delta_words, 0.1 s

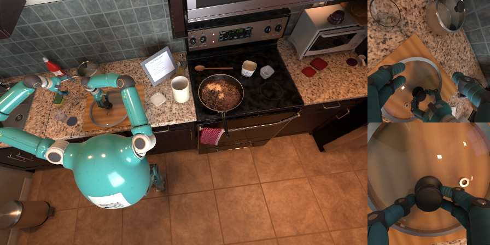R -644 1047 681, 1 100 0, -8 0 -100, 33, tips 0 -27 145, 12 24 146, -12 23 146. L -806 867 708, 11 85 51, 54 -49 69, 74, tips 0 46 146, 12 -45 147, -12 -45 147. Base. Camera 1124, -7 90 43, 100 8 0

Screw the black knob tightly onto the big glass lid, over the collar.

R right 1 down 1 cw 29 close 15t500530487i500476491m500477491 L down 1 tipaway 0 open 1t500499500i500500500m500500500 B500500500
